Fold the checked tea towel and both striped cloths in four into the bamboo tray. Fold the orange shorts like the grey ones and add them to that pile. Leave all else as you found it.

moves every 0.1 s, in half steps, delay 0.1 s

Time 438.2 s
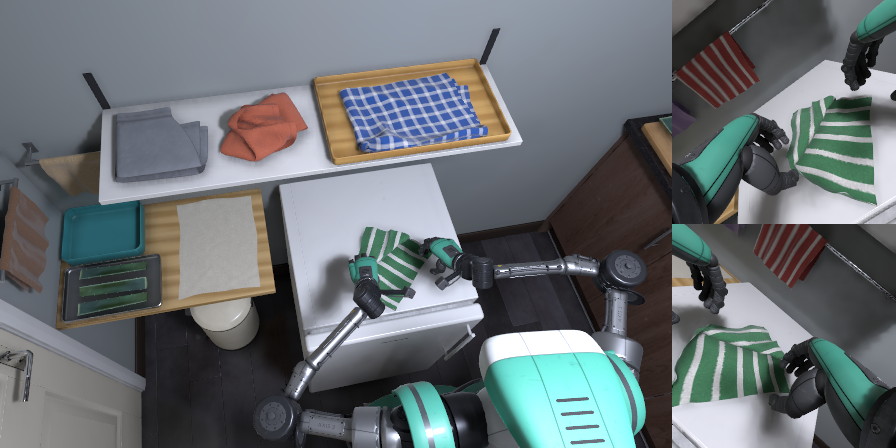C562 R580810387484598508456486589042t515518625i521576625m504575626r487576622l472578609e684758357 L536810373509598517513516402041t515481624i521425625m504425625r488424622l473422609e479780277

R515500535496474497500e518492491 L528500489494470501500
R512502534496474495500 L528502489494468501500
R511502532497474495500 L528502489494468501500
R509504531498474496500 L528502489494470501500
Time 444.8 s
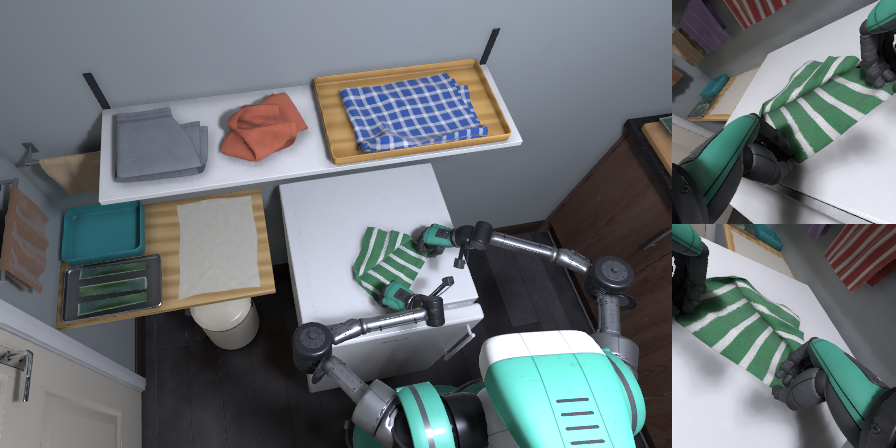C562 R585834405492600497413494549006t516532625i521555626m504551625r487554622l472555610e683769357 L557834365501600509576506435003t515465624i521447626m504447625r488446622l472444609e497779315

Rt499507500i500494500r500495500l500495500 Lt500494500i500505499m500505500r500505500l500505500
Rt500508499i500493498r500495500 Lt500494500m500504500r500505500l501505500
Rt500506498i500497499r500497500 L500508500t500493499m501500500
Rt500510497i500494498m501497499 L500508500t500491499m500499500
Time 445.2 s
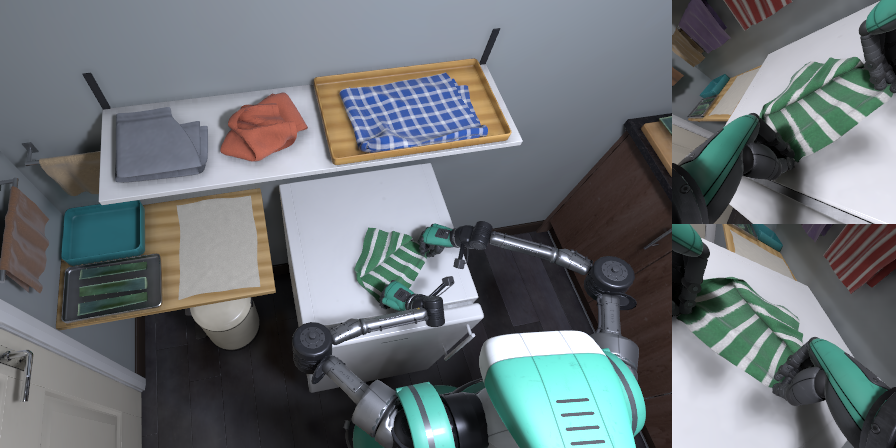C562 R584834405491600497413494549000t515535626i521552626m504548626r487548622l472550610e683769357 L557834365501600510576506435000t515463626i522451625m504451626r487452622l472450609e497779315

Rt501514495i499492497m501495498 Lt500491499
Rt501515495i499492497 L498506501t500493497i499504498m500502499
Lt501489496i499507498m500504499
Lt501484495i499508497m501507498
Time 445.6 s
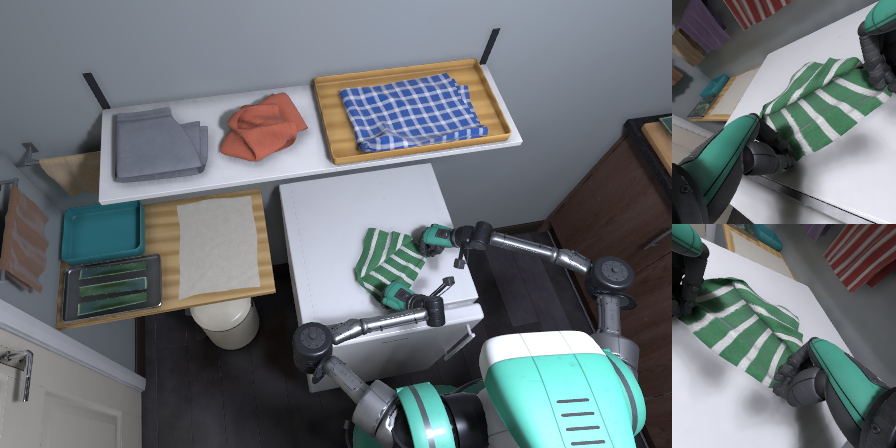C562 R584834405491600497413494549000t515535625i521551626m504547626r487547622l472549610e683769357 L557834365501600509576506435000t515460626i522451625m504450626r488453622l473452609e497779315

R503508501 Lt501484495
hold
Lm500505498
Li498507497
hold
L499508498
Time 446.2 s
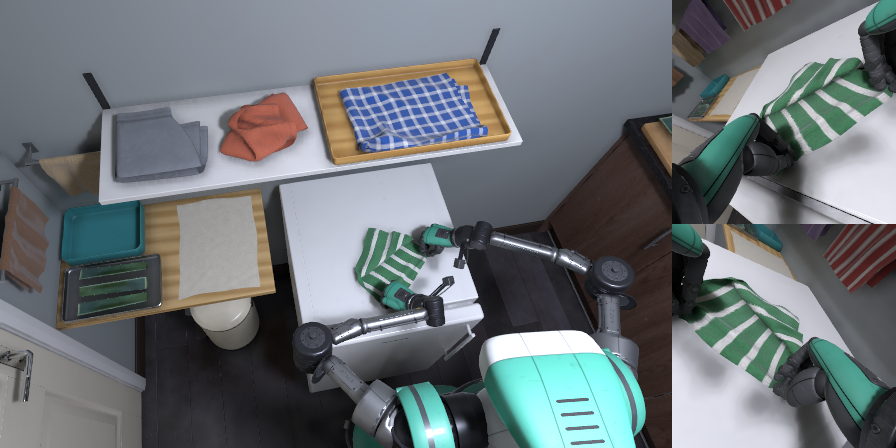C562 R584834405491600497413494549000t515535625i521551626m504547626r487547622l472549610e683769357 L557834365501600509576506435000t515459625i522451625m504451626r488453622l473452609e497779315

hold
hold
R503510501
hold
hold
L497506499
hold
L499508498
R503508501
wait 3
R502510499 L499506498
hold
hold
R503504501 L497502499
R502496504500500500500 L496494500499500503500
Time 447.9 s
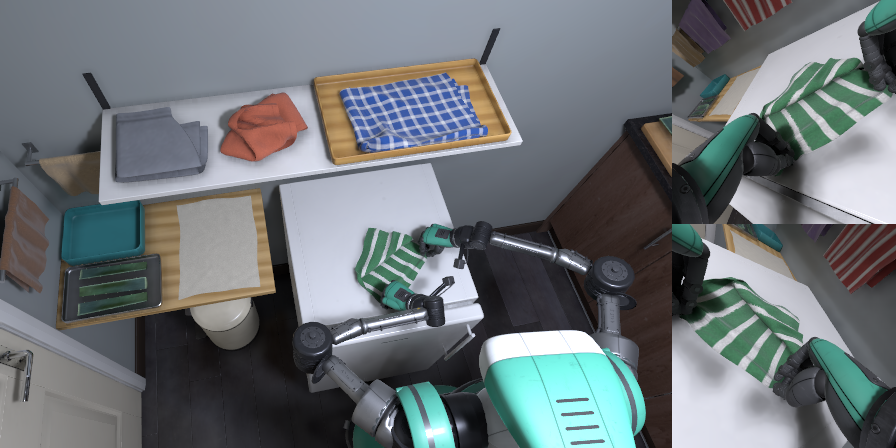C562 R584834404491600497413494548000t515535625i521551626m504547626r487547622l472549610e683769357 L557834365501600510576506435000t515459625i522451625m504451626r488453622l473452609e497779315

R500488504501500502500 L494484501500502504500
R500478504502500504500t501514496 L494476501503502505500
R497466504503500505500 L494468501505502506500
R495458504505498506500 L494462501506500508500
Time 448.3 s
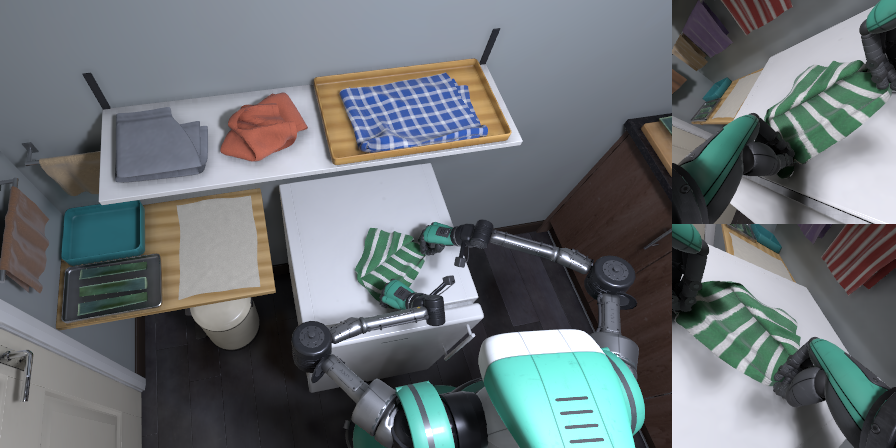C562 R584832405490599498413493548000t515536625i521551626m504547626r487547622l472549610e684769357 L556831366498599510575508434000t514457625i522450625m504452626r488453622l473452609e496778315

R495456503506498508500 L495458503506500508500
R493458503504498509500 L495458503505502506500
R493460503504500509500 L495458503505502506500t501500500i499499500m500497500r500496500l500496500e500474504
R495460503504500509500 L493460503506500508500e499464507
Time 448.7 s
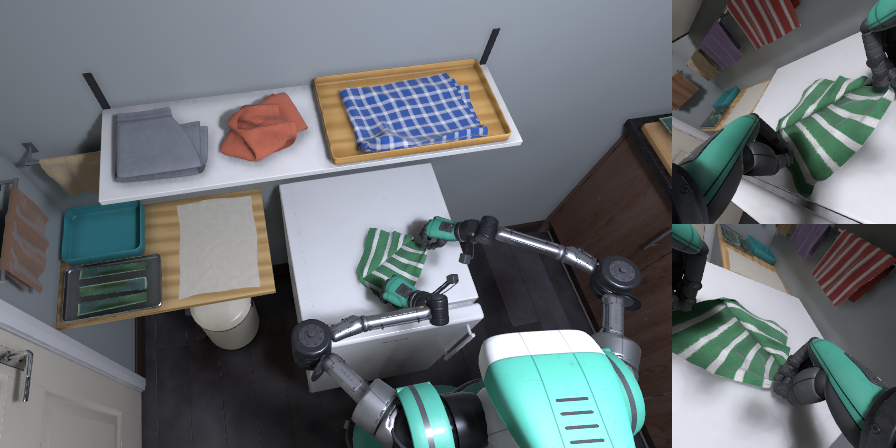C562 R583823406485599501413486547000t515537625i521551626m504548626r487547622l472549610e686767356 L555823366493599514574515434000t514457625i522450625m504452626r488453622l473452609e496775316

R495464503503498507500 L495464503505500506500e501464506
R496470502503498505500 L496472502503500505500t501497499i500502499m500500499e500470504
R496478502502500504500 L496478502503500505500i500503499e500474504
R498484501502500504500 L496486502t501496498e499480503
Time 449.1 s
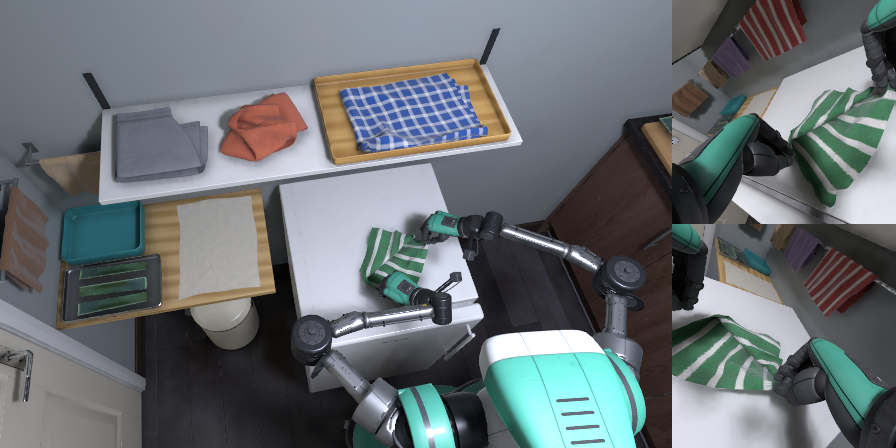C562 R582815407480598504413480546000t515537625i521551626m504548626r487547622l472549610e687765356 L553815367489598518573520435000t514458625i521448626m504450625r488449622l473448609e496768317

R498492501 L498492501t501496498i500503499e498488501
hold
Lt501495499i500504499m500501500
hold
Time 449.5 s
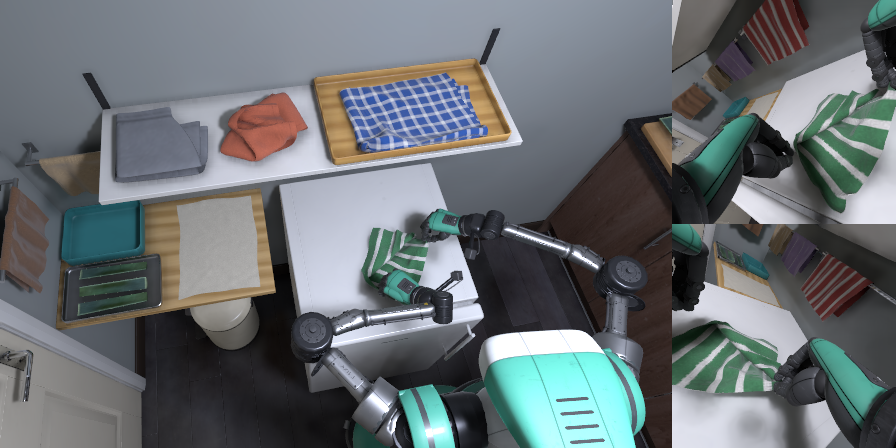C562 R581813407478598504414479546000t515537625i521551626m504548626r487547622l472549610e687765356 L553813367487597519573522435000t514458624i521449626m504450625r488449622l473448609e496765317

Li499503499l500499500
L502504499t501502500i500497500m500494501r499493501l498493501
R500500500498498501500 L504508500499500498500t501515501i500486502m500483501r500485501l498485501e504494503
R500500500496496502500 L507514501498498496500t501522500i500479500m500478500r500477500l500479500e505488506
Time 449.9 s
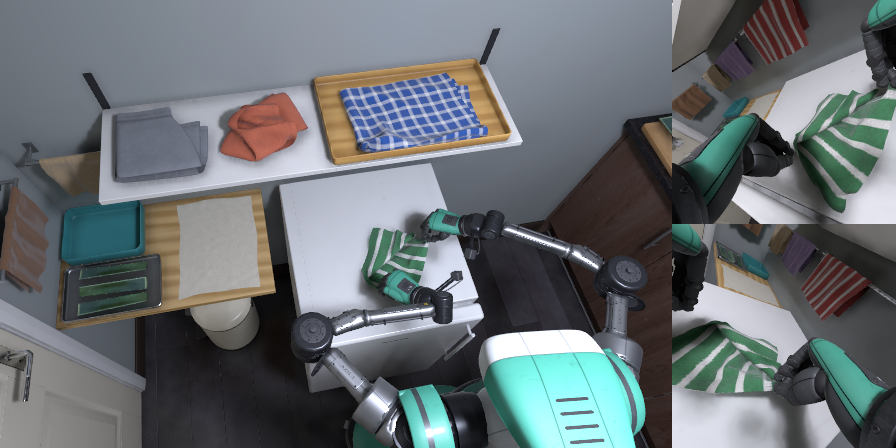C562 R581813407478598504414479546000t515537625i521551626m504548626r487547622l472549610e687765356 L553813367487597518573522435000t514458625i521448626m504449625r487448622l472446609e496765318

R501500502497494504500 L509516500497496495500t500522499i499479499m500485499l501483499e509486509
R502502499495492504500 L512522501497494493500m500488499r500488499l501489499e510490511
R503500501494492505500 L514524502496494491500i500494499m500494500l501494499e512488512
R501502502493492503500 L514526502494494492500t500502500e513486514
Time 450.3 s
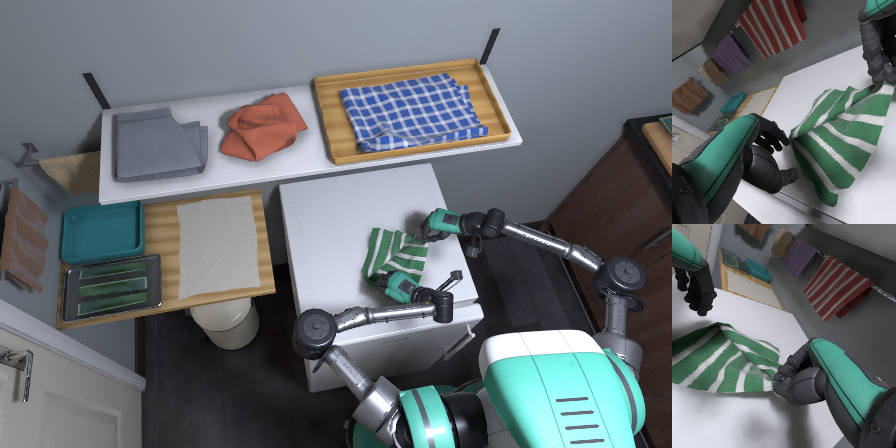C562 R581813407476597501412478543000t515537625i521551626m504548626r487547622l472549610e687766356 L555817367490598516575518436039t515480624i521426626m504428625r487425622l472424609e498762319

R500502500493492503500 L514526502495494494500e516486515
R500502500493492503500 L515526504497494493500e515496513
R500500500495492503500 L517524503496494491500
R500502500 L519526502494494492500
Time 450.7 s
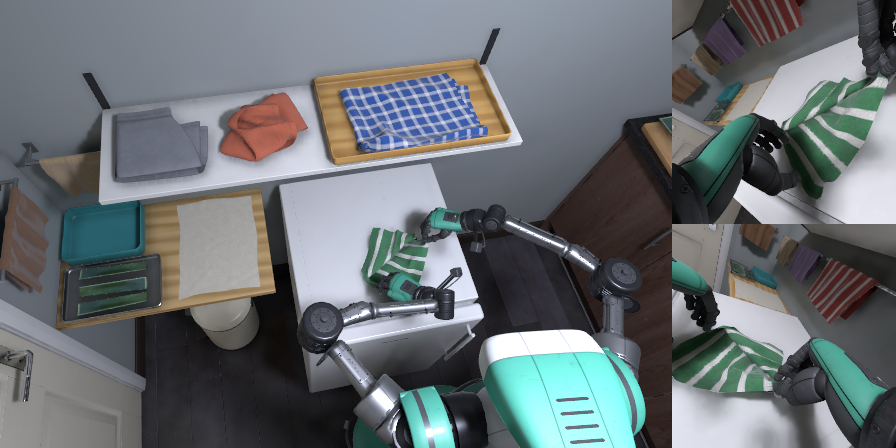C562 R581814407473596495411478539000t515537625i521551626m504548626r487547622l472549610e686769356 L558823368495599513579512439044t515483624i521424625m504424625r487423622l473421609e501760322

L520524504493492495500
L522524505493492495500
L520522506495492494500
R500500500 L512520503496494495500
